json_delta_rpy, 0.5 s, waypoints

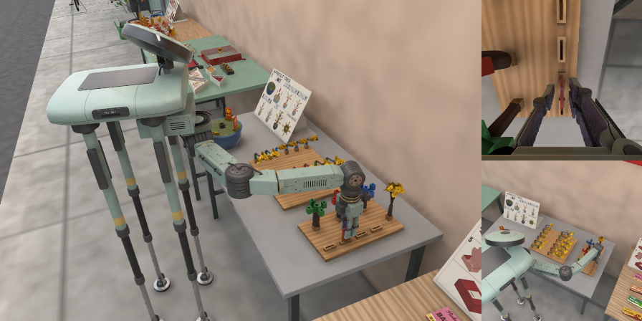R 737 -361 82, 1 0 -100, 31 -95 0, 26. Base. Camera 372 -1325 1070, 1 83 -56, 99 -7 -8

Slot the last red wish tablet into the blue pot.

{"arm": {"position": {"x": -0.5, "y": 0.0, "z": 0.3}, "rotation": {"roll": -0.1, "pitch": -0.1, "yaw": 0.0}, "grip": 0.00}, "base": {"forward": 0.1, "left": 0.1, "turn_left": 0.0}}
